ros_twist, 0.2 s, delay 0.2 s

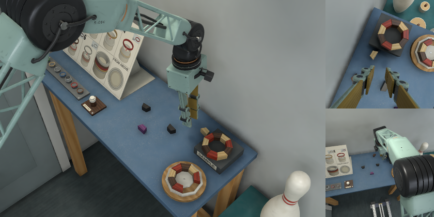R 914 -22 92, 2 -13 -99, -97 -25 2, 34. Base. Camera 279 -566 1069, 45 49 -75, 74 -68 0

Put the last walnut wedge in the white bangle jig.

twist: {linear: {x: 0.090, y: 0.110, z: -0.034}, angular: {x: -0.06, y: -0.05, z: 0.69}}
gripper: {position: 0.034}
cmd_vel: {linear: {x: 0.000, y: 0.000}, angular: {z: 0.00}}
